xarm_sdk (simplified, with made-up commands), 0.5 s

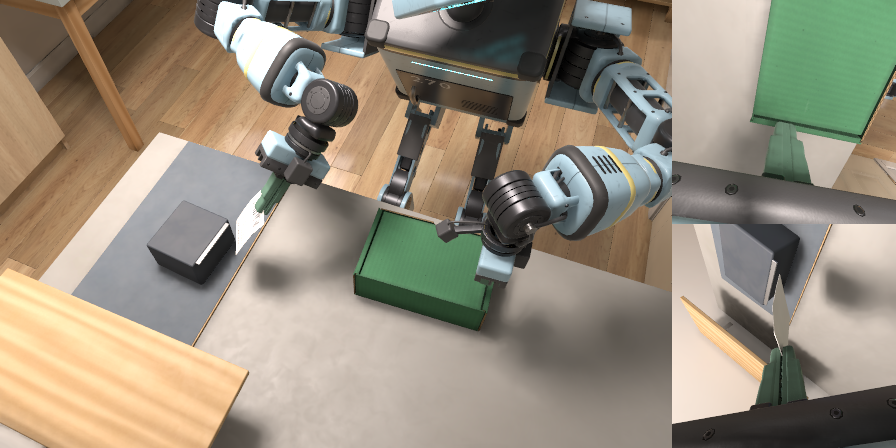R 623 -203 195, 61 -37 -70, -35 66 -66, 0. L 583 184 128, -1 -1 -100, -100 -5 1, 0. Base. Camera 1071 152 941, -51 -25 -83, -38 92 -5
right.set_servo_cartesian([622.7, -203.0, 195.0, -136.6, 15.7, -137.4])
right.set_gripper_position(2)
left.set_servo_cartesian([583.0, 183.9, 128.4, 179.3, -0.3, -87.1])
left.set_gripper_position(0)
base.move(0.0, 0.0, 0.0)

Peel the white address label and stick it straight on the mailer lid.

right.set_servo_cartesian([584.3, -90.1, 188.4, -137.5, 15.9, -108.7])
right.set_gripper_position(4)
left.set_servo_cartesian([582.8, 184.1, 128.8, 179.3, -0.3, -87.1])
left.set_gripper_position(4)
